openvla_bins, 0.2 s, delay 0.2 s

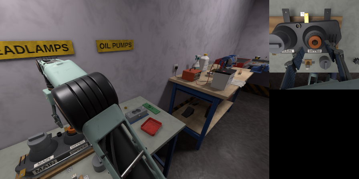R -342 156 543, 0 90 44, 61 -35 71, 66. Base. Camera 593, 0 -90 -44

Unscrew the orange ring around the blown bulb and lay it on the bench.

128 128 128 128 128 128 122 128 128 128
